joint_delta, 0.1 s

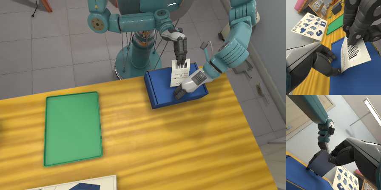R joints 20 13 -71 114 99 73 -102, 440 -4 985, 91 -1 -42, 42 0 91, 0, tips 15 42 124, 21 52 125, 4 52 125. L joints 60 14 -53 82 58 -70 -14, 536 -1 911, -1 1 -100, -45 89 1, 39, tips 15 -19 125, 21 -74 125, 4 -73 125. Torso joints 317. Base. Camera 688 -273 1449, -28 18 -94, 22 97 12

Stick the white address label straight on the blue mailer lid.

Rt502517493i499489495m501494497 L513501508492532492460499t501500500i500500500m500499500 B500500500
